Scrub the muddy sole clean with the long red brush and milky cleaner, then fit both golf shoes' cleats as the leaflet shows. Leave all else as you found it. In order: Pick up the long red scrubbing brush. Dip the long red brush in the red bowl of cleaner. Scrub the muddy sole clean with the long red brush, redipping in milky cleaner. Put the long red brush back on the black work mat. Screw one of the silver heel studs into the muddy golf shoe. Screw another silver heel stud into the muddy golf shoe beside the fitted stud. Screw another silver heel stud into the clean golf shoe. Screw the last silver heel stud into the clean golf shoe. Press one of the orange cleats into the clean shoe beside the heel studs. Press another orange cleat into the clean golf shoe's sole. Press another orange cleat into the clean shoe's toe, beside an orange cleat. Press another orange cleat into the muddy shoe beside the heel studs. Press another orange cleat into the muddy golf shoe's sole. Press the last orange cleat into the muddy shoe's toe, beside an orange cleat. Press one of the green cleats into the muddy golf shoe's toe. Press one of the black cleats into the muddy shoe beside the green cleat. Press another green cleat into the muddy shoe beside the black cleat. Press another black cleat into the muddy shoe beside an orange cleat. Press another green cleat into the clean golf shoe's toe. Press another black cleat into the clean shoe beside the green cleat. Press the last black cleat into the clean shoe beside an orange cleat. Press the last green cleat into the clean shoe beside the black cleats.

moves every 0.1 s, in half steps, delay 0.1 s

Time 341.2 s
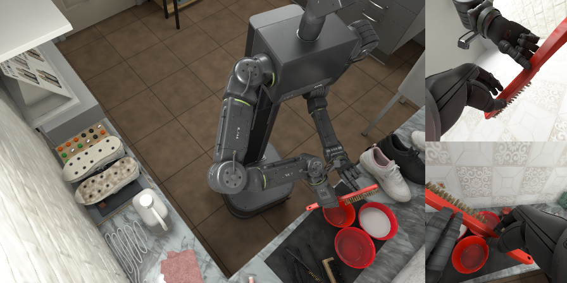C561 R610755335555582516516508402001t516529604i514549605m505538553r492536547l482535543e512699333 L626746342540491409552584514011t513474605i520450606m505450605r492466556l482467550e610750457

Lm500505500
Rt500520492 Lt500501500i500499500m500505500
Li500499500
Lt501492498i499503499m500503498r500500499
Lt502483495i499508498m499506496r500500497l500500498
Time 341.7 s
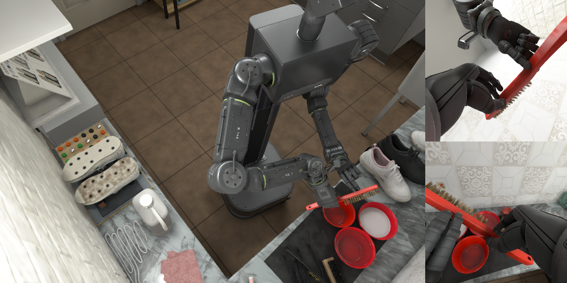C561 R610755335555582516516508402002t515529604i514549605m505538553r492536547l482535543e512699333 L626746342540491409552584514009t513474604i520448605m505457605r492466555l482467550e610750457

Lt502478492i498511497m499508495
Rt499521492i504478490
Lm500505497r500500498l501500498
Lt498510504i501498501m501496503r500500503l500500502
Lt498506504i501501501m501497503r500500503
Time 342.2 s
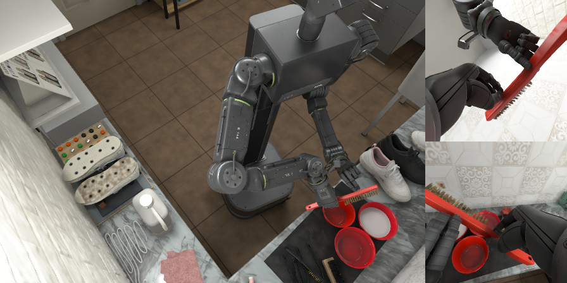C561 R610755335555582516516508402002t515529605i513549605m505538553r492536547l482535543e512699333 L626746342540491409552584514000t514461601i519453604m505462602r492466553l483467547e610750457

Lm501497503
Lt498500502i501503501
Lt499498501i500504500
Rt498520491 Lt499504501i500498500m500493501
Lt499510500i500489500m500488501
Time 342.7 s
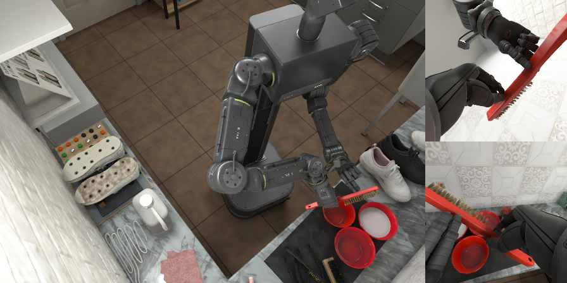C561 R610755335555582516516508402001t515529605i513549605m505538553r492536547l482535543e512699333 L626746342540491409552584514000t514465605i520455606m506458605r492466556l482467550e610750457

Lt499516499i501485500m501483500
Lt499520499i500485500m500484500
Lt500519499
Lt500511500
Lt500501500
